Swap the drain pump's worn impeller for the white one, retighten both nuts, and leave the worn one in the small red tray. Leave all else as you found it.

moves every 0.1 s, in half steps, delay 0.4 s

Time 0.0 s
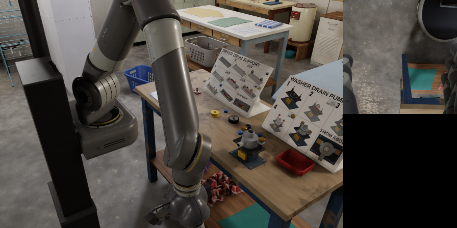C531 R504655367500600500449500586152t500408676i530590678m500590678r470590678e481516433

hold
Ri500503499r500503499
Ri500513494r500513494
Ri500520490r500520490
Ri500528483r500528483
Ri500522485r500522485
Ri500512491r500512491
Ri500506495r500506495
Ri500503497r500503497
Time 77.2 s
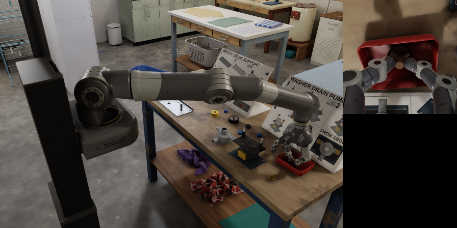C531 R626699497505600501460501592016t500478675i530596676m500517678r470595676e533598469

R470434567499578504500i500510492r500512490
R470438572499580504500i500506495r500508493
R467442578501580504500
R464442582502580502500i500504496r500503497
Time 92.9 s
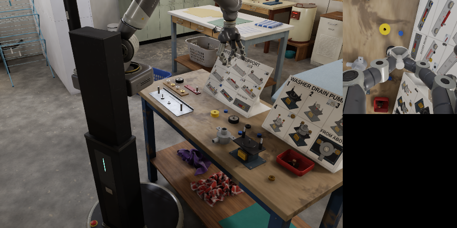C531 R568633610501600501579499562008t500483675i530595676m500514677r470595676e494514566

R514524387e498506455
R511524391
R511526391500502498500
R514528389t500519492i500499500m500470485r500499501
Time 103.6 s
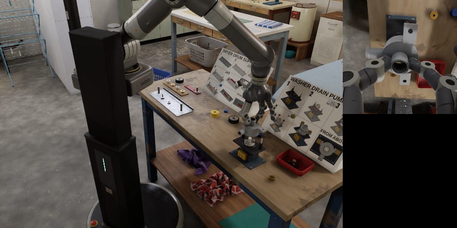C531 R580663512499600501585500553023t500475675i530595676m500522677r470595677e503534526

hold
hold
R500508500498500500500
R500516500
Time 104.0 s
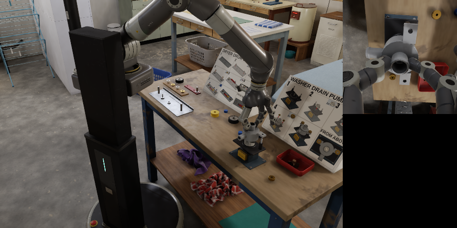C531 R580666512499600501585500553023t500475675i530595676m500522677r470595677e504536525

R500516502
R500510500
R498508500
R498508500
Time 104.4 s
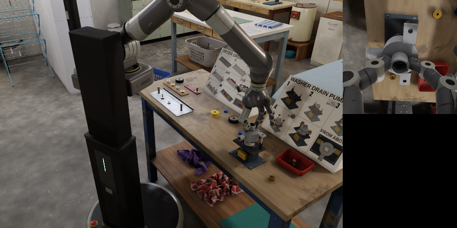C531 R580668512500600500585501553023t500475675i530595676m500522677r470595677e505536525

R500512500
R500516500
R500516500
R500516502
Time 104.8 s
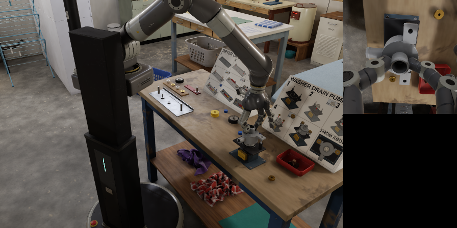C531 R580670512500600500585501553023t500475675i530595676m500522677r470595677e506538525

R500514500
R500512500
R500506500
hold
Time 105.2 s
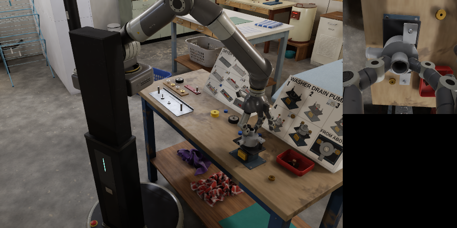C531 R580674512499600500585501553023t500475675i530595676m500522677r470595677e507540525

hold
R498500500500502500500t500512496m500482494
Rt500499500m500499500
R500500500500502500500t500498500m500501500
